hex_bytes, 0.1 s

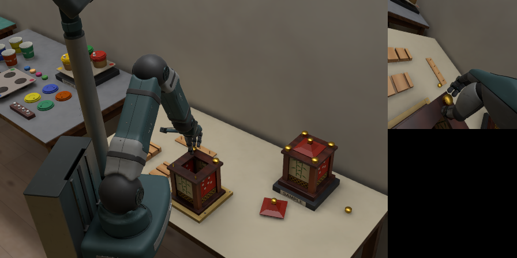R -78 1173 1493, -2 100 1, 36 0 93, 33, tips 15 23 124, 24 71 125, 6 71 125. Base. Camera 1361, -4 59 81, 100 7 0

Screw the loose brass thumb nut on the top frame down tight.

7FE8027FB7E47286DDA88800800800800800800800800800800800800
